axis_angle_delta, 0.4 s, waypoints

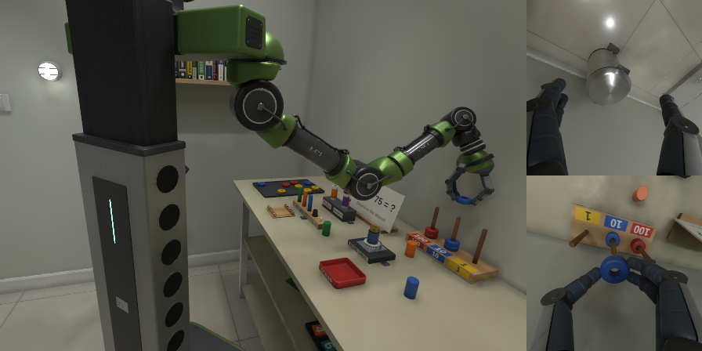R 491 -750 996, 11 -2 -99, 39 92 2, 33, tips 0 -25 145, 12 25 146, -12 24 147. L 442 584 644, -15 26 -95, -95 23 21, 126, tips 0 75 145, 12 -74 147, -12 -74 147. Base. Camera -537 -591 1292, 84 46 -30, 49 -87 5

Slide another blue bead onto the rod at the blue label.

right position: 0.0 0.1 -6.5; rotation: 0.62 0.78 -0.03 0.2; gripper: 1.8; thumb: 0.0 1.0 -0.3; index: 0.0 -0.9 -0.2; middle: 0.0 -0.9 -0.2
left position: 0.0 0.0 0.0; rotation: -0.97 0.23 0.04 0.1
base: 0.0 0.0 0.0
